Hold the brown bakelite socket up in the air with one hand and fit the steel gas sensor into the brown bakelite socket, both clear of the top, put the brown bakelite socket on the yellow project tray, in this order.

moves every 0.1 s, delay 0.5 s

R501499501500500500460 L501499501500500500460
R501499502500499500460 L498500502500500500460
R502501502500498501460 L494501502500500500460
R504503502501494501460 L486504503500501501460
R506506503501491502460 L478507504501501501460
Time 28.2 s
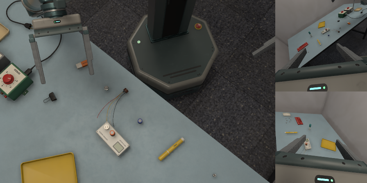C571 R449696325515551415406480472128e404730418 L600711338422548459464520591128e695733414

R509510504502487503477 L468511504501502501487
R511513505503483504500 L459513505501502501500
R512515505504480504500 L452516505501502502500
R513516506504478504500 L448517506502502502500
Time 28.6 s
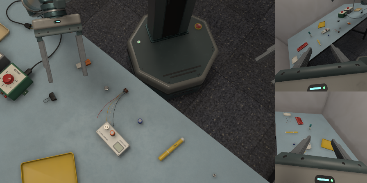C571 R449696326515551415406480471088e404731418 L599711338423548459464520591080e694734413

R514517506504477504500 L445518507502502502500
R514517507504477505500 L444519507502503502500
R514517507504477505500 L443519508502503503500
R513518508504478505500 L443519507502503503500
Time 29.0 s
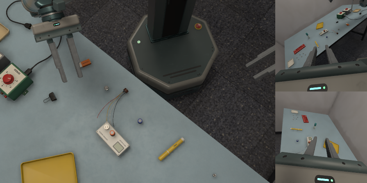C571 R452700326527554420413478456036e405733419 L587715339421548461466518592036e689737409

R513518508504478504500 L442519507502502502500
R512518508504478505500 L442519507502502502500
R512517508504477505500 L442519507502502502500
R512517508504477505500e494485493 L443519507502503502500
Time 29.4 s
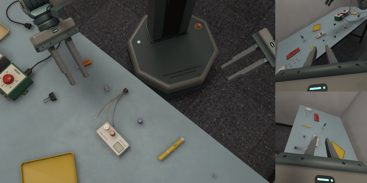C571 R456706328543560432429476434036e406734419 L569722340419547465468515594036e679743403

R512517508504477505500 L443519508502503502500
R511517509504477505500 L442519508502503502500
R511517509504478505500 L442519508502502503500
R510517509504478504500 L442519507502502503500
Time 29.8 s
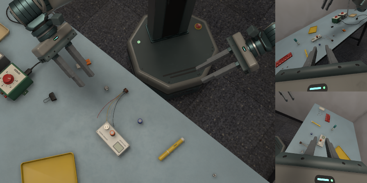C571 R460713330555565448450476417036e405733418 L549728342417545468470512595036e664750397

R510517508504478504500 L443520507502502502500
R510517509504477505500 L443519507501503502500
R509517508504477505500 L443520507502503502500
R509517509504477505500 L444521507502502502500
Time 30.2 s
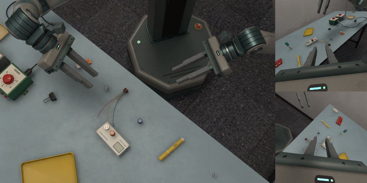C571 R464719333563571467475478406036e403728416 L529735343415544473474509596036e649756393

R509517509504478505500 L445522507502502502500
R509517509504478505500e494463482 L445523507502502502500
R508516508504478505500 L447523507501502502500
R507516508504478505500 L450522506501502502500
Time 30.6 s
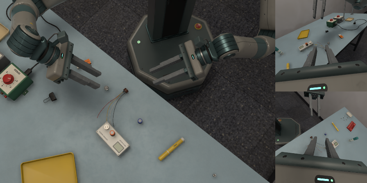C571 R467725335565575488502483402036e402722412 L510742345413543476476506597036e633760393

R506514507503481504500 L455520505501502502500
R505512507502484503500 L462517504501501502500
R504509506502488503500 L471513504501501501500
R502506504501491502500 L479509504501501501500e485497500
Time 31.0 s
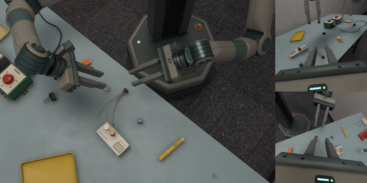C571 R470731337561579508528488405036e400712406 L490750346411541480479503598036e618763394

R502503503501494501500 L488504502e492496497
L495501501e497496497
L499500501e499498498
hold
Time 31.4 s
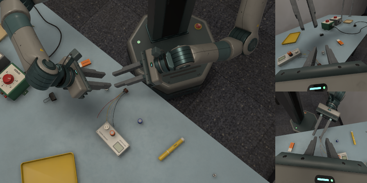C571 R471736339554581523547493412036e399697399 L477756347410540482481501598036e606765395

hold
hold
hold
hold
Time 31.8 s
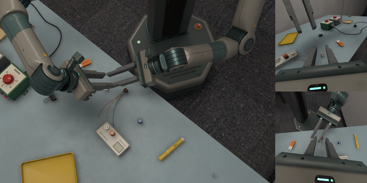C571 R472738340551581529555495417036e399689396 L471759348409539484482500598036e602764395

R501497503 L501498502
hold
hold
R501498502
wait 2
L498505499
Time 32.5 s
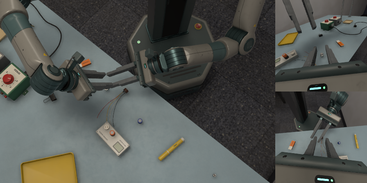C571 R472738340551581529555495417036e399689396 L471759348409539484482500598036e603764395

L495513498
L491523497e496501502
L489529496e499496496
L489529497e500496495
L491526498e498497498
L494519500e496500501
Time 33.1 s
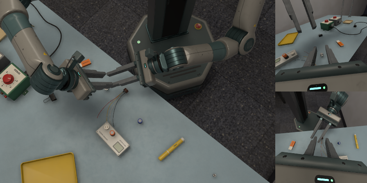C571 R472737340551581529555495417036e399689396 L471759348409539484482500598036e603764395

L496511500e496501502
L498505501e497500501
Le498500500
hold
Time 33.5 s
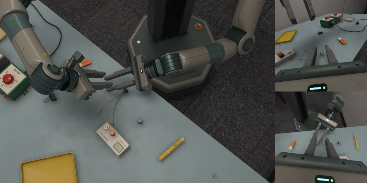C571 R472737340551581529555495417036e399689396 L468767347409539484482500598036e602763395

L501499501500499500464
hold
hold
hold
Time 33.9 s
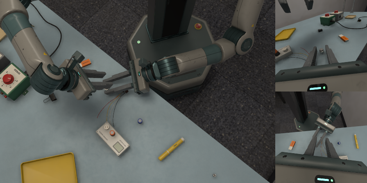C571 R472737340551581529555495417036e399690396 L465773346409539484482500598036e601764395

hold
hold
L500494501
L501488501
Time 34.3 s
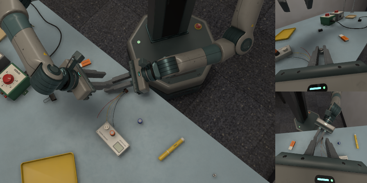C571 R472737340551581529555495417036e399690396 L465774346410539483481500598017e601764395

L502478500
L505471498501499501500
L511465493503498502500
L519462487506496503500
L529465479510493504500
R501499501 L538469472513491505500
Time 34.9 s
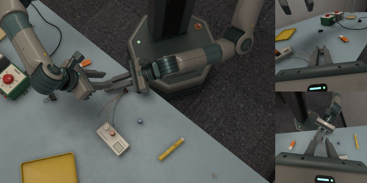C571 R472737340551581529555495417036e399690396 L465772346410539483481500598017e601764395

R503503502500499501500 L545475467516489506500
R505508502 L549479463517488507500
R510517503500497501500 L551481461518487508500
R514526503501495501500 L552482460518487508500
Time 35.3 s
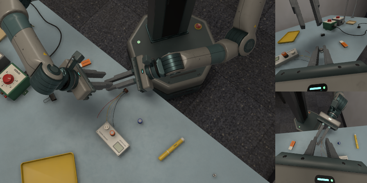C571 R472737340551581529555495417036e399690396 L469760343409538482478495598017e602762393

R518536504501492502500 L553482460519487507500
R521542504501491502500 L553482461519487507500
R521543504501492502500 L553483461519487507500
R519539503501493501500 L552483461518487507500
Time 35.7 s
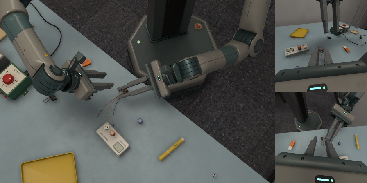C571 R473739340550581530556496417036e399688396 L484752332409535477467476591017e610761391

R514529503500495501500 L553483460518487507500
R510519502500496501500 L552482461518487507500
R506509502 L553482461518487507500
L553482461518487507500
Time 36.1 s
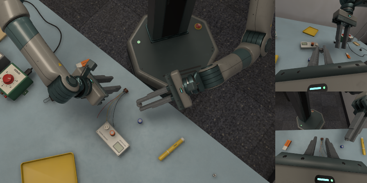C571 R478749341546582535562498422036e403673388 L500747320410533472459456580017e618761391

L553483461518487507500
L553483460518487507500
L553483461518487507500
L554483461519487507500
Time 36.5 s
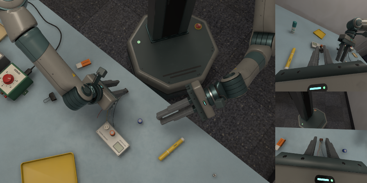C571 R483761342542582539568500427036e410666377 L520742305412533465452435559017e625758389

L554483461519487507500
L553483461519487507500
L552483462518487507500
L551484464517487507500
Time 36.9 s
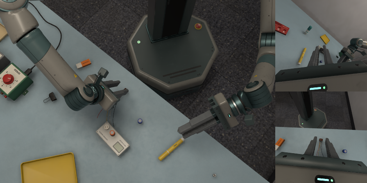C571 R484762342542582539568500427036e411665376 L537736292415533459452420536017e631754386

L545486468515488506500
L538488474513490505500e504477488
L528490481509493503500
L519493487506495502500
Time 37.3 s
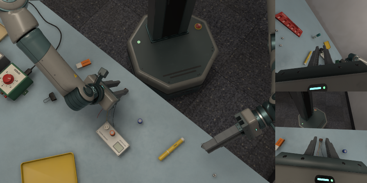C571 R484762342542582539568500427036e411665376 L555731278418536455456411511017e636746381

hold
L505498498
hold
hold
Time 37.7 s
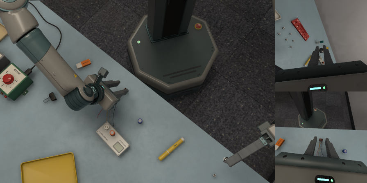C571 R484762342542582539568500427036e411665376 L570727268421538451462408489017e640737376

hold
R501505502
R503512502
R504522503500501500500
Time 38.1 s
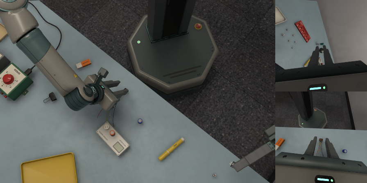C571 R484762342542582539568500427036e411665376 L573726265422539450464408485017e641734375

R506529503
R506530504499501500500
R505527504
R504520504499501500500
R502513503
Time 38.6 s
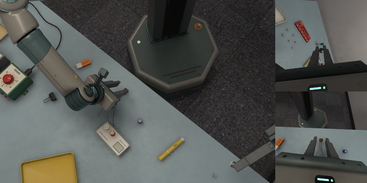C571 R484764342542582539568500427036e412665375 L573726265423539450464408485017e641734375

hold
hold
R501499501
R501499501500500500464
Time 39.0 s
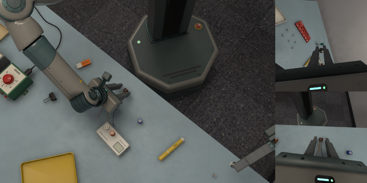C571 R485772343542582539568500427036e414667371 L573726265423539450463408485017e641734375

hold
hold
hold
hold
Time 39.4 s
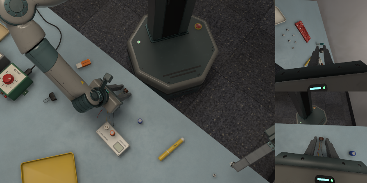C571 R486777343542582539567500426036e415668370 L573726265423539450464408485017e641734375

hold
R500494502 L502498501
R500488502 L503498500
R501477501
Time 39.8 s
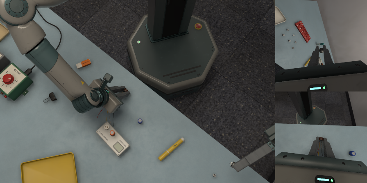C571 R486777343543582539567500426019e415668369 L573726265423539450464408485017e641734375

R503467500500501500500 L503498500
R507457496501503499500e494493511
R512451491502505499500
R521450484503509498500
R529452478504513498500
R537456471505517497500
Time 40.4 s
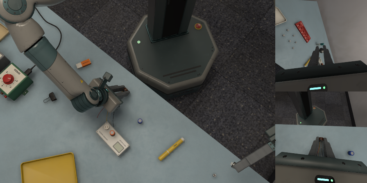C571 R486774343543582538567500426019e414668371 L574726265423539450464408485017e641734375

R543460465506520496500 L500499502
R546465462506522496500 L499499503
R547469461507523496500 L498500503
R547474460506523496500
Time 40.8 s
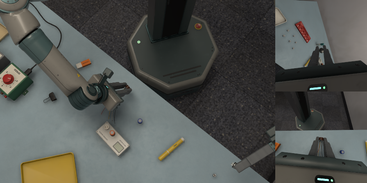C571 R489759340545581537563500422019e412664375 L574725264423539450464408485017e641733375

R547478460506523496500 L499499502
R546482459506523496500
R546486459506524496500
R546488459506524496500
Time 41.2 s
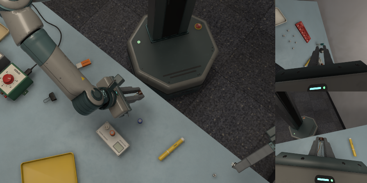C571 R501747331554578533548504412019e418657369 L574726264423539450464408485017e641734375

R546489458506524496500
R546488458506524496500
R546489458506524496500
R545489458506524496500
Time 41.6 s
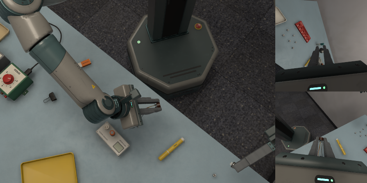C571 R518738316565573522521510403019e426652362 L573726265423539450464408485017e641734375

R545489459505523496500
R544489459505523496500
R542489460505522496500
R537491465505520496500
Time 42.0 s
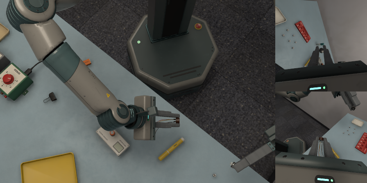C571 R534735302572569509495518402019e436649354 L573726265423539450464408485017e641734375

R531492470504517497500
R522494479503513498500
R515495486501509499500
R508497493
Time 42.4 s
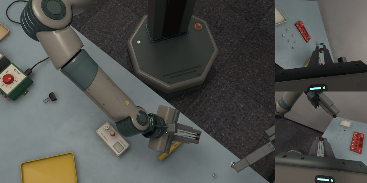C571 R549731288575566495471526408019e447647348 L573726265423539450464408485017e641734375

hold
hold
hold
hold
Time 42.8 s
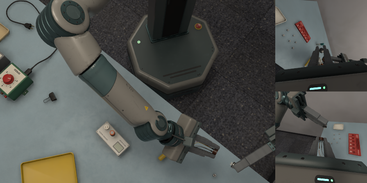C571 R561729277575564483454532417019e457644343 L573726265423539450464408485017e641734375

hold
hold
hold
hold
